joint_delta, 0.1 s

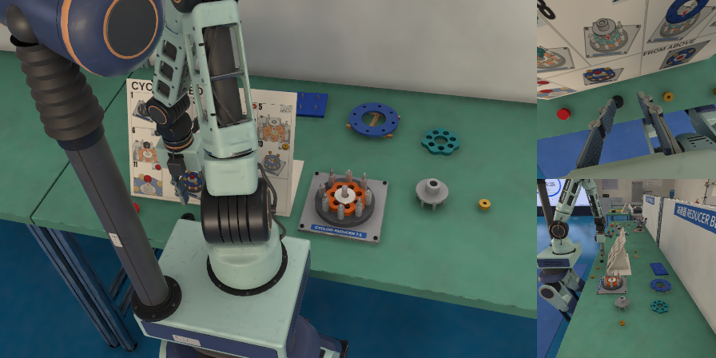R joints -14 23 32 140 -32 25 71, 254 207 77, 0 -2 -100, 4 -100 2, 49. Torso joints 373. Base. Camera -479 -244 1024, 64 23 -74, 25 -96 -8

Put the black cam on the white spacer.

R421539461487452466531500 B500500500
